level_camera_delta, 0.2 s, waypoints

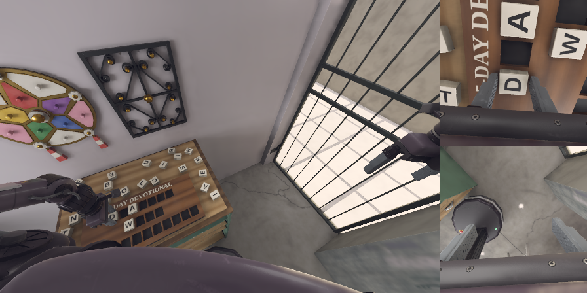R 467 345 202, 0 100 0, 99 0 -16, 110. L -462 674 175, 0 100 0, 44 0 -90, 46. Base. Camera 725, 0 76 64, 100 0 0

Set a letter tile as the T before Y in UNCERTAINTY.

R500500500 L500488500500500500500
